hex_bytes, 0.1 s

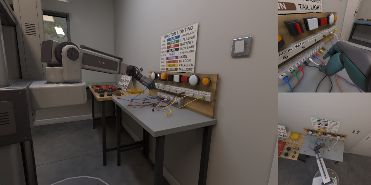R 118 156 1123, 48 77 42, 69 -4 -72, 8, tips 15 29 122, 15 67 123, 6 36 87, -8 31 78, -18 32 70. Base. Camera 1074, 0 17 99, 100 -2 0

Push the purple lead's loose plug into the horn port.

7B06E8806851805780E418008008008008008008008008008008008008008008007FE804800
